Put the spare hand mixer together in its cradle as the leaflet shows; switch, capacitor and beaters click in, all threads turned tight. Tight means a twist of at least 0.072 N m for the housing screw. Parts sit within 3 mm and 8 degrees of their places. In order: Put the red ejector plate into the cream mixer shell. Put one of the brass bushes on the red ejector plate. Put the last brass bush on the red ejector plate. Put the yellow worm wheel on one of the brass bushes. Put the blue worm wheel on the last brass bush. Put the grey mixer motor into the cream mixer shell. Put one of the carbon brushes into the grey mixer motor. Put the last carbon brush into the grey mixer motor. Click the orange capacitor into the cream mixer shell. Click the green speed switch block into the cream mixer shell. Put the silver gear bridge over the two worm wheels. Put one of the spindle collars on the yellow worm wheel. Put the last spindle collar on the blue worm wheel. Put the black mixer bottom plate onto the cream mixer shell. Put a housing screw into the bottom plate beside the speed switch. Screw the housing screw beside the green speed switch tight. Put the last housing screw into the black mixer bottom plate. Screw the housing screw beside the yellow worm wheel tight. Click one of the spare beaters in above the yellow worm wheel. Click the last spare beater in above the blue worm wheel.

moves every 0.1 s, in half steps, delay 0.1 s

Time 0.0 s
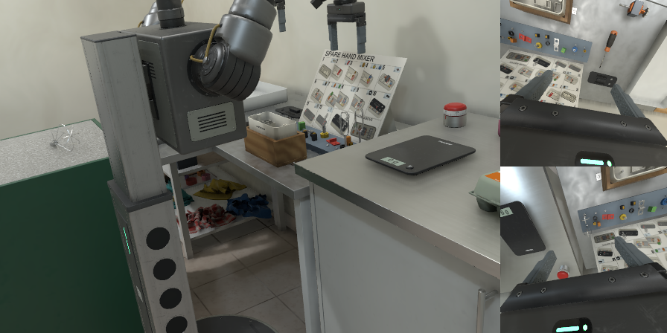C521 R564566606500600500453500588110e532477547 L517556700500600500453500588110e455485686

hold
R500494500 L500494500
R500480500e500482500 L500480500e500482500
R500462500e500464500 L499462498e500464500
R499450498e499452498 L499448498e501452497
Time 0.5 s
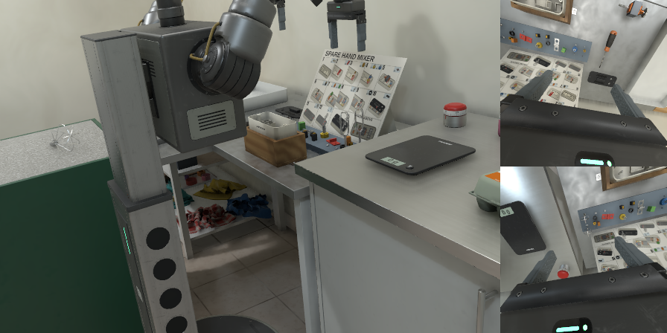C521 R564563607500600500453500588110e532476547 L517553700500600500453500588110e455484686

R499448498e497452499 L499446498e502452495
R499452498e497454499 L500452500e501454497
R500462500e503458501 L500462500e499458503
R500478500e505468502 L500478500e497470508
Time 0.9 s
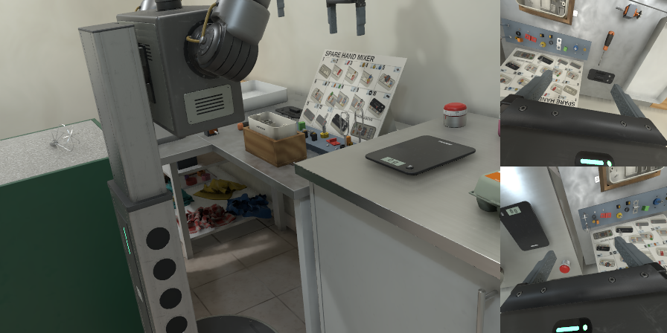C521 R564552606500600500453500588110e531466547 L517542700500600500453500588110e455474685

hold
hold
hold
R500496500
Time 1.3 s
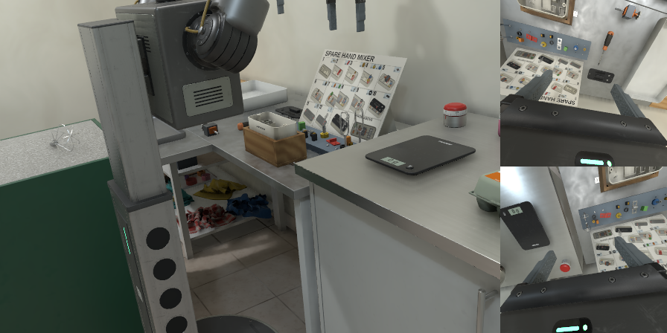C521 R564551606500600500453500588110e532462547 L517541700500600500453500588110e454470686

hold
R498498494 L501502497500506500460
R494500470500508500500 L511528480500532500460
R490500439500516500500 L524556458500560500460
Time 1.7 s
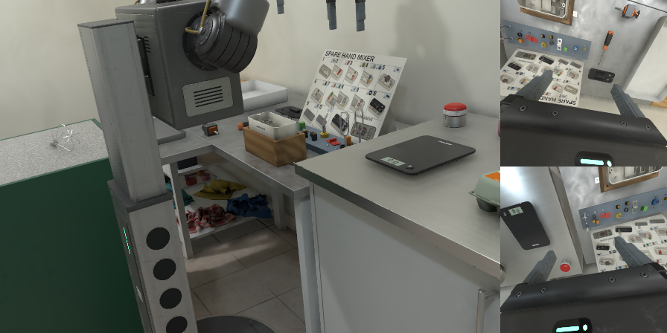C521 R564550606500600500453500588110e532462546 L517541699500600500456500590107e455470686

R486500408500522500500e524482410 L533574443500580500460
R486500391500524500500e541492388 L535578438500586500460e536530513
R484500383500526500500e549504378 L534580436500588500460e542536513
R483500386500526500500e549516378 L535580438500588500460e547546515
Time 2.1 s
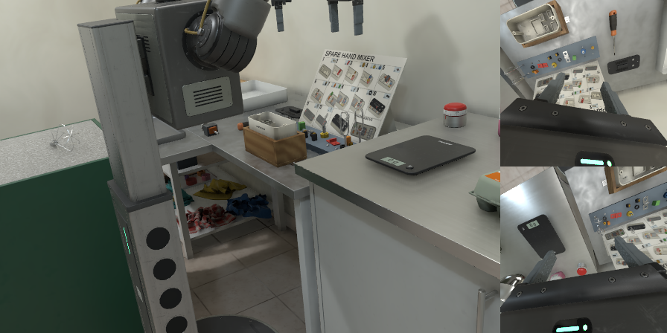C521 R561551587500600500467500595110e536459530 L523557688499600500511500599060e460474688

R480500389498526501500e548528379 L534582441499588498465e553546508
R481500391498526501500e546538380 L533582443499588498500e557552507
R483500390498526501500e538544383 L535580442500588500500e559548497
R485500394498526501500e518536391 L536582440500588500500e563542485
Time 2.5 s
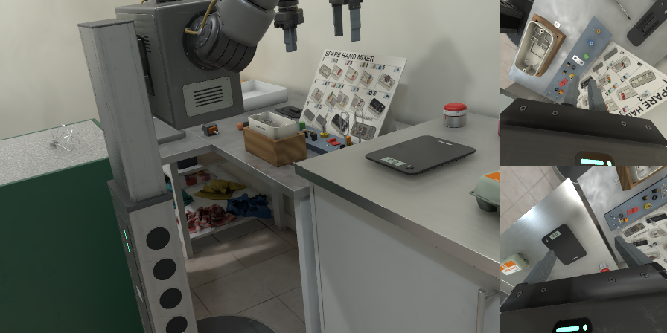C521 R557551565501600501485499599110e546464505 L530573676500600500567500574018e470484690

R487500415498520501500 L535582438500588500500e563536474
R490500444498514501500 L533580439500588500500e563546479
R494500474 L532582441497588499500e563554479
L534582445497588499500e561552470
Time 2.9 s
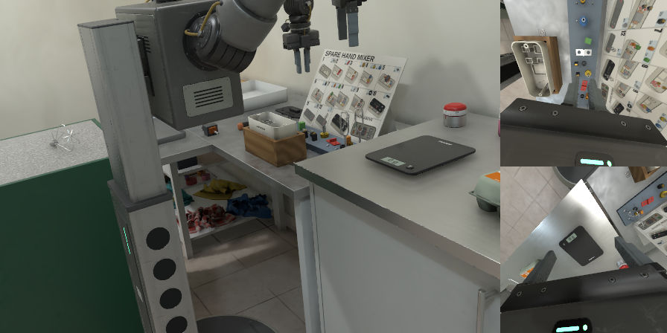C521 R555551549501600501498499600110e547469487 L538590663499600501598500520018e484493686

L534582445500588500500e561546460
L534582441500588500500e561556460
L535580438499588498500e559562459
L535580438499588498500e555562454
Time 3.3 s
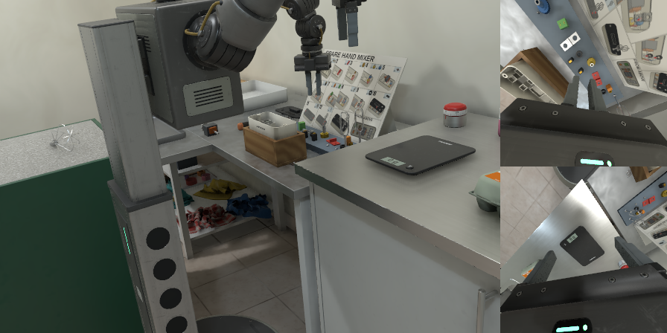C521 R555551549500600500498500600110e547469486 L545607651499600500591501460018e497504679

R498498501 L534582441499590498500e552568453
L531580444500586500500e547566451
L529574449499576498500e538566456
L525562460499562498500e528554463
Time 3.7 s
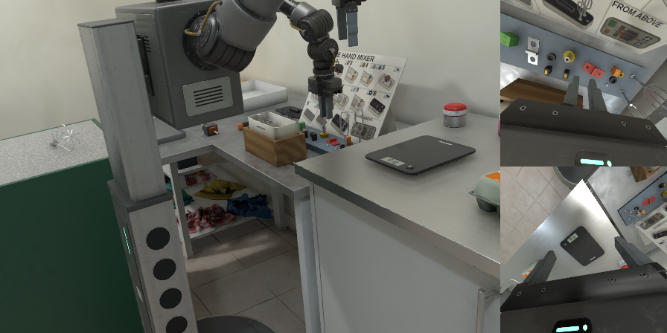C521 R555551549500600500498500600110e547469486 L551624639499600500551501414018e508517668

L514538475499538498500e515532479
Le507512491
hold
R498500501
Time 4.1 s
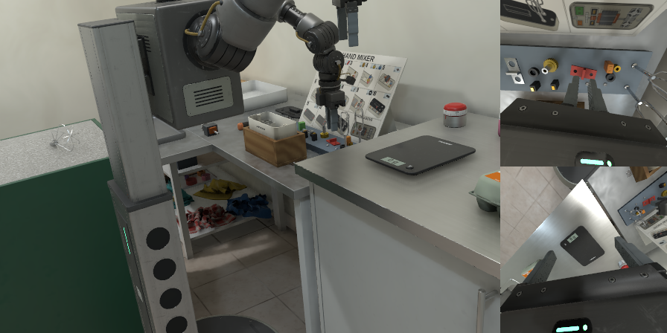C521 R555551549500600500498500600110e547469486 L554631635500600500530500405018e512525663

hold
L500510500
L500530500
L500546500e503550503
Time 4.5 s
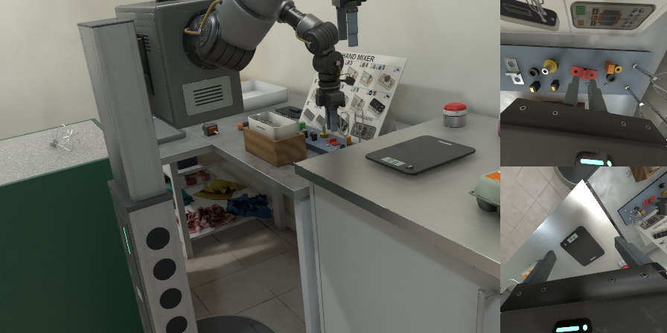C521 R555551549500600500498500600110e547469486 L554632635500600500530500405018e512525663

L500548500e502554506
L499536503
L501516502
hold
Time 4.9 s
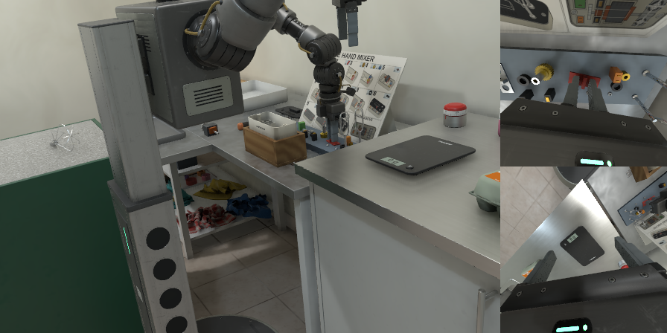C521 R555551549500600500498500600110e547469486 L554640635500600500531500405018e512534664

hold
L499500498500498500482
hold
L498500501500500500500
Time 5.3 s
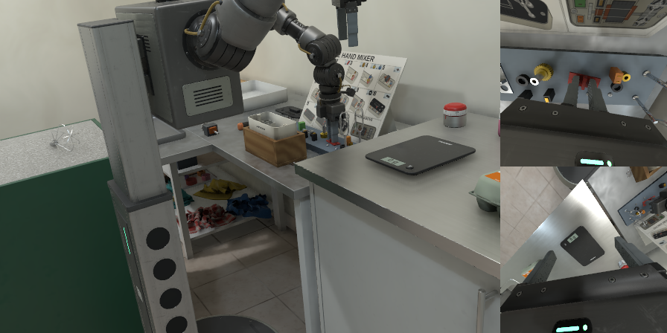C521 R555551549500600500498500600110e547469486 L554641635500600500531500405018e512535664

hold
L500500500
hold
hold
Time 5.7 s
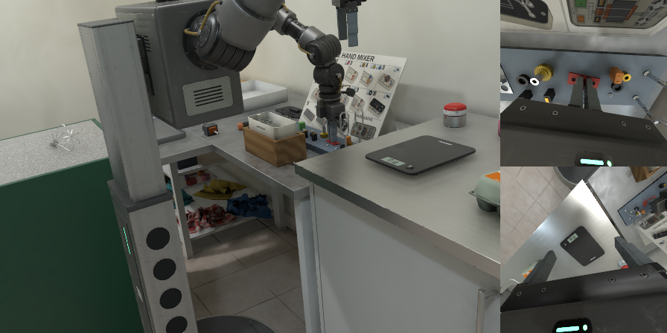C521 R555551549500600500498500600110e547469486 L554641635500600500531500405005e512535664

hold
L500480500
L496458500500504500500
L479436496500520500500
L457424490500540500500
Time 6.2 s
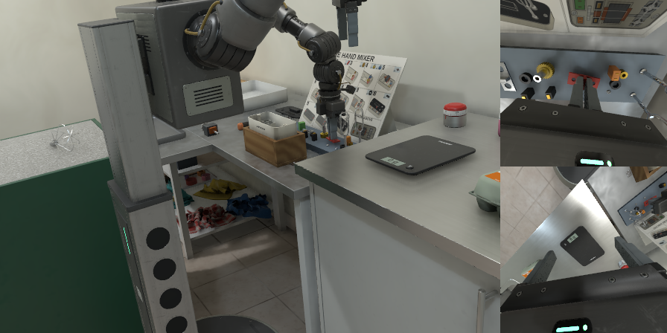C521 R555551549500600500498500600110e547469486 L554637635500600500530500405005e512532664

L442416485500554500500
L435414484501562502500
L428420482501570502500
L422428478499576503500e467418509
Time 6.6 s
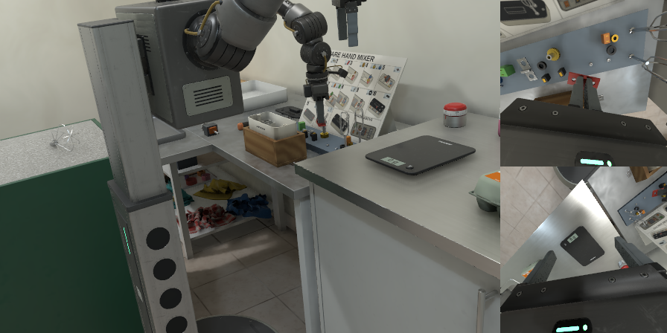C521 R555551549500600500498500600110e547469486 L543621632501600500496500400005e507516669

L415446477499584503500
L411466478501586502500
L413492477501586502500
L420512479499582503500
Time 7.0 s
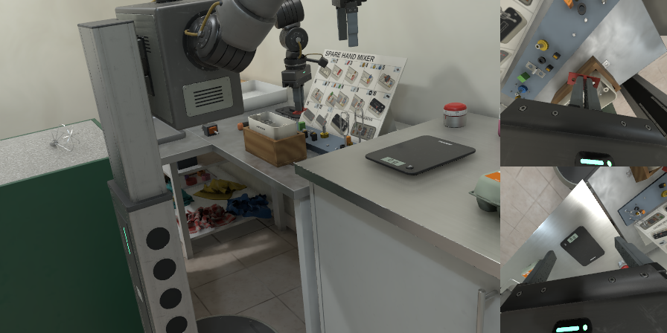C521 R555551549500600500498500600110e547469486 L527609628500600501442501418005e501502671

L441528483499562503500
L461538490498536501500e513522495
L481544497500514500500
L491542499
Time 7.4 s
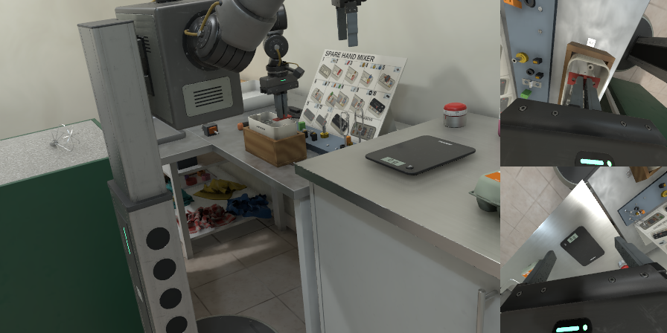C521 R555551549500600500498500600110e547469486 L514614625500600500413500451005e502504670

L500528500500500500500
hold
hold
hold
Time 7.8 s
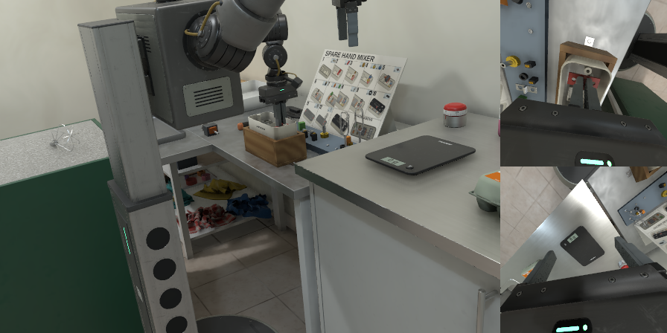C521 R555551549500600500498500600110e547469486 L513620625500600500412500452005e505509669

L497500499
hold
L499504498
L499508498
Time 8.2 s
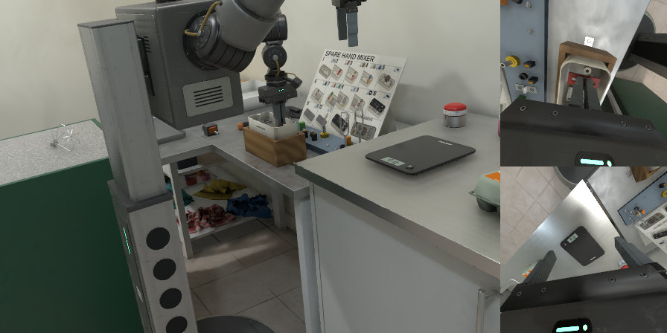C521 R555551549500600500498500600110e547469486 L513620624500600500412500452005e505509669

L500510500
L500510500
L500512500
L500512500
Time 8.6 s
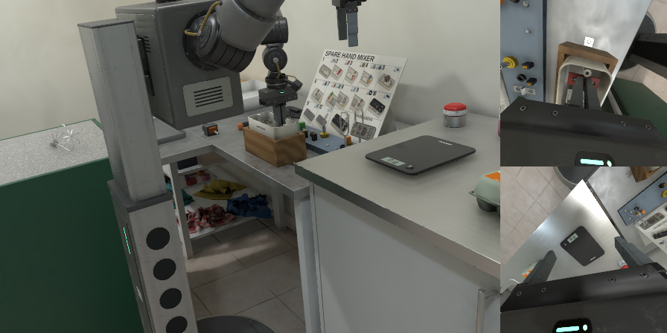C521 R555551549500600500498500600110e547469486 L513622624500600500412500452005e505511669

L500512500
L500512500
L500512500
L498512501
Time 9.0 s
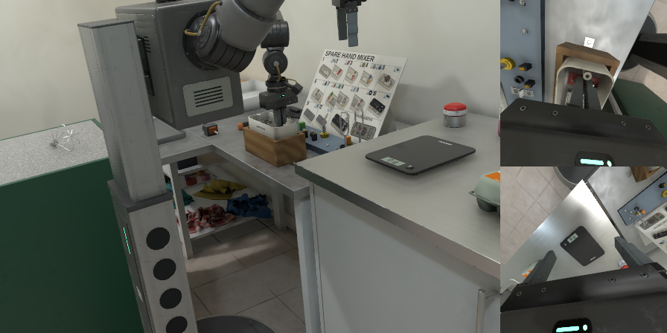C521 R555551549500600500498500600110e547469486 L513624624500600500412500452005e506513669

L498512501
L500512500
L500510500
L500510500
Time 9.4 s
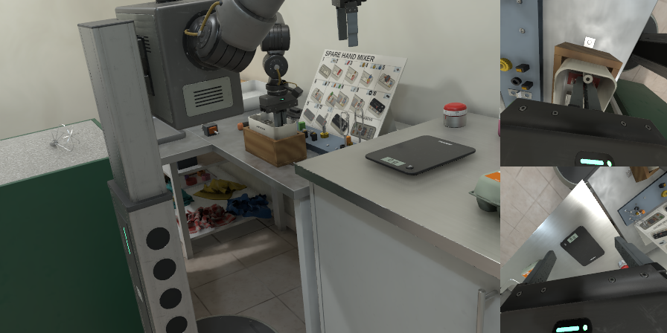C521 R555551549500600500498500600110e547469486 L513627624500600500412500452005e507515669

L500512500
L500512500
hold
hold
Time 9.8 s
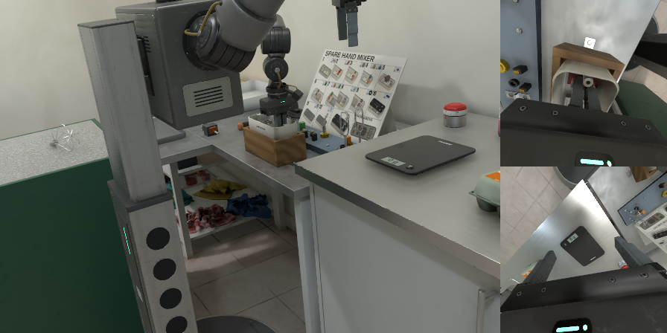C521 R555551549500600500498500600110e547469486 L513629624500600500412500452005e507517669

L500500500
hold
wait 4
L500500500500500500510
L500500500500500500505
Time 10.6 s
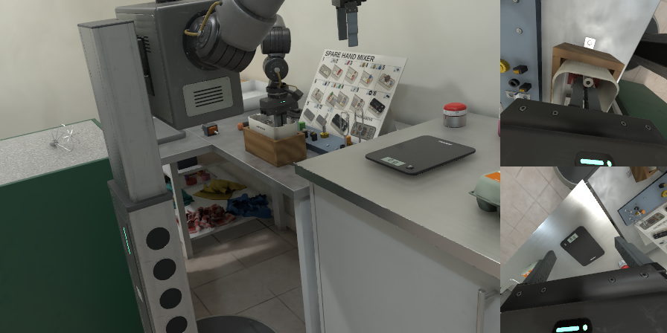C521 R555551549500600500498500600110e547469486 L513629624500600500412500452005e507517669

hold
hold
hold
hold
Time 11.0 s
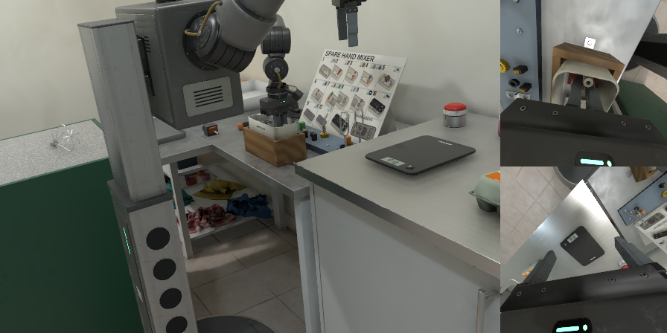C521 R555551549500600500498500600110e547469486 L513629624500600500412500452009e507517669

L498484501
L498454501
L500428506
L501418517500498500500
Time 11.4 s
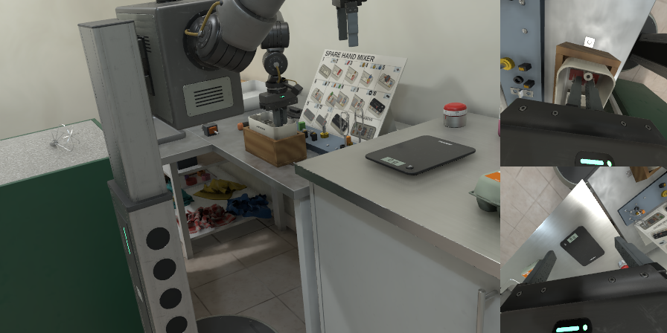C521 R555551549500600500498500600110e547469486 L513623625500600500412500452009e506514669

L500428543500488500500
L502456579500470500500e440460564
L503482607500454500516e433484579
L503500618500450500500e431512589
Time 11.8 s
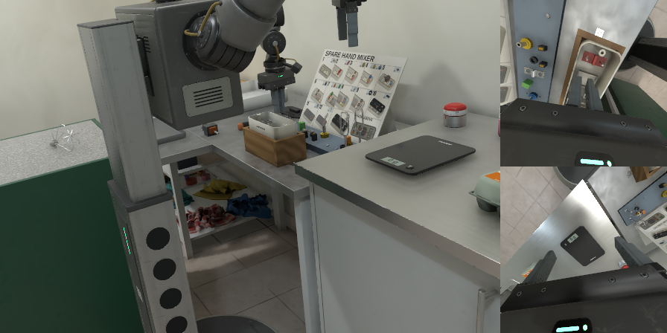C521 R555551549500600500498500600110e547469486 L513610636500600500420500440009e497502678

L503510618500454500500e430534592
L502516616500454500500e432540582
L504520615500454500500e432548576
L503526613502456499500e438550564
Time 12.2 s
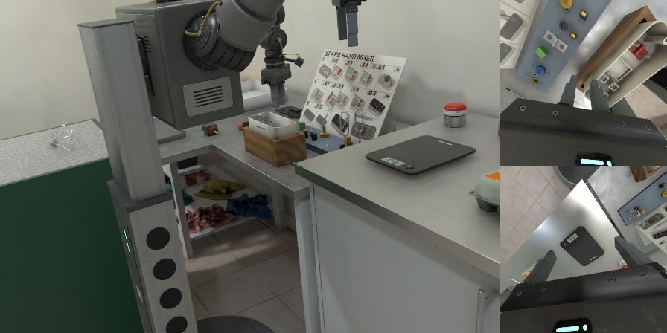C521 R555551549500600500498500600110e547469486 L514612660500600500444500417025e482507696

L503532613502456499500
L503536613502456499500e449552545
L503540611500456500500e453554539
L504542611500456500500
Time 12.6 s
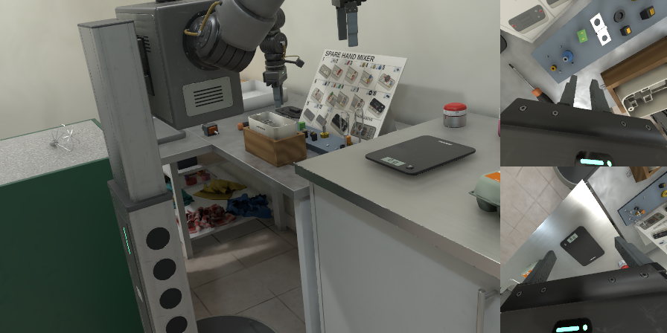C521 R555551549500600500498500600110e547469486 L515619683500600500473500404025e470517708

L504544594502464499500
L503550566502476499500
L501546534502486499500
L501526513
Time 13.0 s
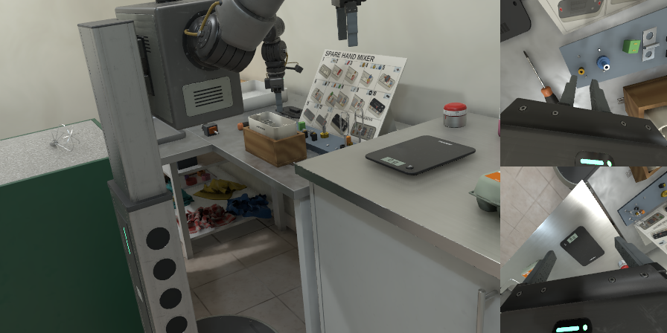C521 R555551549500600500498500600110e547469486 L515629700500600499496499400025e465526712

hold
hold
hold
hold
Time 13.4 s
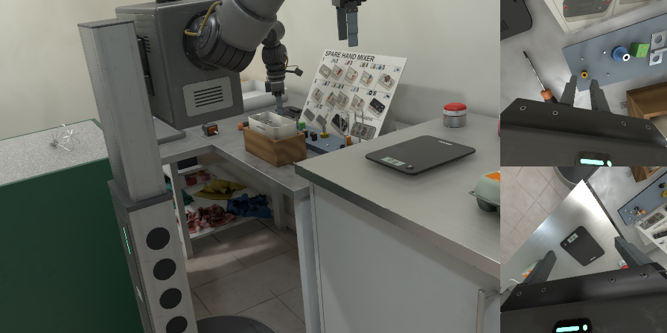C521 R555551549500600500498500600110e547469486 L515631701500600500497500400025e465528712

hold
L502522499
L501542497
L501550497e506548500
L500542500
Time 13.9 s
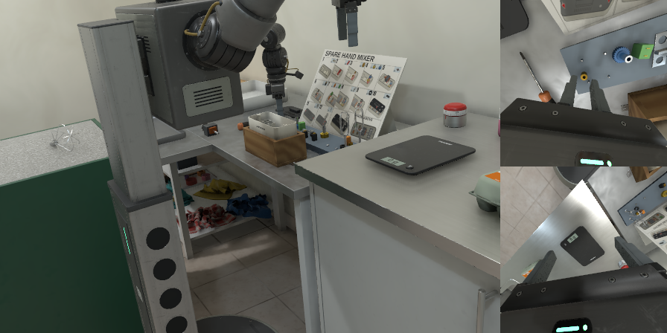C521 R555551549500600500498500600110e547469486 L515635701500600500497500400025e466531712

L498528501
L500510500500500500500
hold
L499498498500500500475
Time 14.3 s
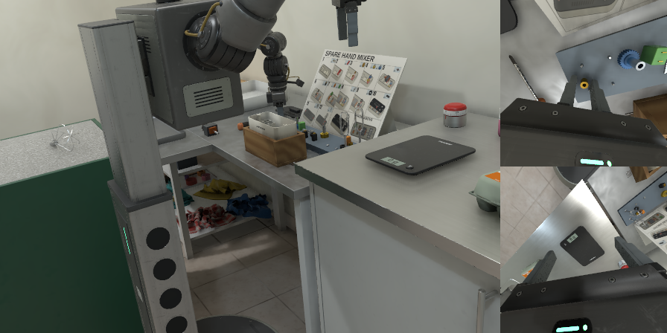C521 R555551549500600500498500600110e547469486 L516641701500600500497500400025e466537712

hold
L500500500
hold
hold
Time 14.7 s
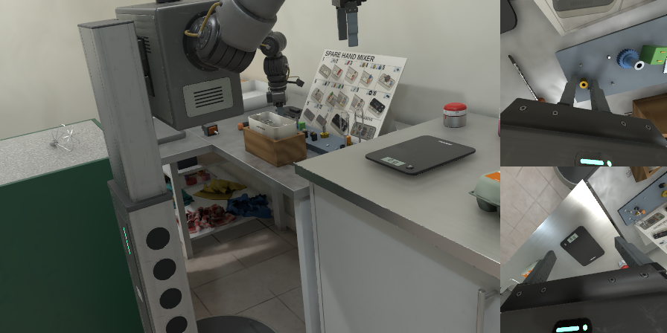C521 R555551549500600500498500600110e547469486 L516641701500600500497500400025e466537712

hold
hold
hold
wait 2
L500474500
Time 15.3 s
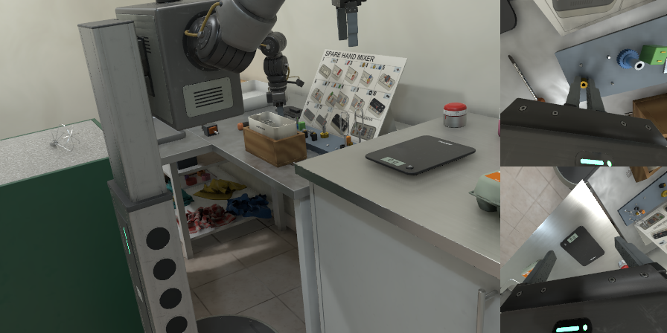C521 R555551549500600500498500600110e547469486 L516641701500600500497500400013e466537712

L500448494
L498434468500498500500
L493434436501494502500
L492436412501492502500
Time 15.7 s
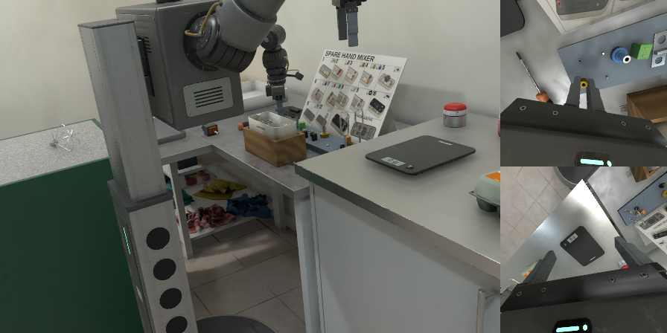C521 R555551549500600500498500600110e547469486 L515633698500600500497500400013e465532713

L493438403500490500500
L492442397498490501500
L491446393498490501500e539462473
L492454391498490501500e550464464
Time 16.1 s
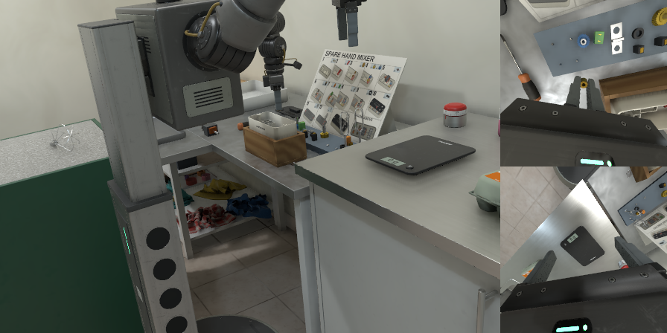C521 R555551549500600500498500600110e547469486 L514620679500600500504500400013e468525710

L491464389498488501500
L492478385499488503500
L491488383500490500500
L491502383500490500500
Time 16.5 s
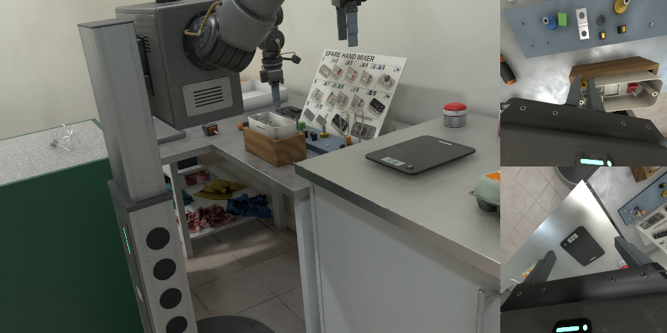C521 R555551549500600500498500600110e547469486 L512613657500600500512500401013e480519702

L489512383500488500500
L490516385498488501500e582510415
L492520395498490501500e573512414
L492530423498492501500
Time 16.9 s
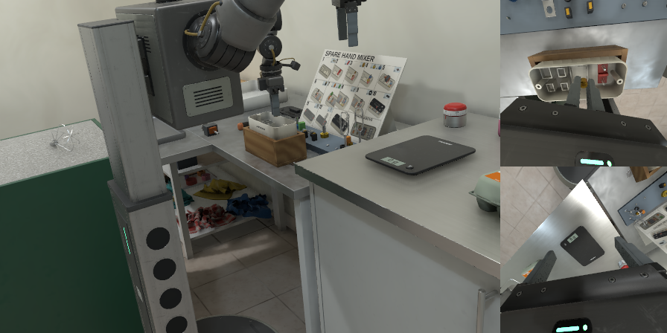C521 R555551549500600500498500600110e547469486 L510614633500600501519501402013e497520686

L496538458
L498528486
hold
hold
